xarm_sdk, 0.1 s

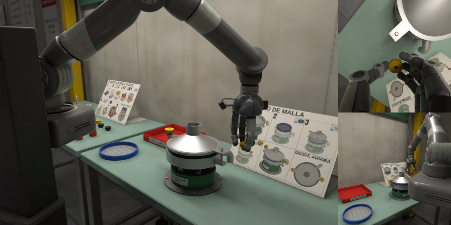R 377 -550 199, -1 1 -100, 92 40 0, 33, tips 0 -26 175, 30 20 176, 0 30 178, -30 20 176. Base. Camera -536 -652 542, 89 38 -25, 39 -92 -2
arm.set_servo_cartesian([377.2, -549.9, 199.0, -179.9, -0.6, 113.5])
arm.set_gripper_position(182)
arm.move_thumb(0.0, -26.1, 175.0)
arm.move_index(30.3, 19.8, 176.2)
arm.move_middle(0.0, 29.9, 178.3)
arm.move_ring(-30.3, 19.5, 176.2)
base.move(0.0, 0.0, 0.0)

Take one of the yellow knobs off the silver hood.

arm.set_servo_cartesian([390.1, -579.2, 163.0, -179.9, -0.1, 91.6])
arm.set_gripper_position(98)
arm.move_thumb(0.0, -17.7, 172.1)
arm.move_index(30.3, 19.9, 176.1)
arm.move_middle(0.0, 17.8, 175.2)
arm.move_ring(-30.3, 19.8, 176.4)
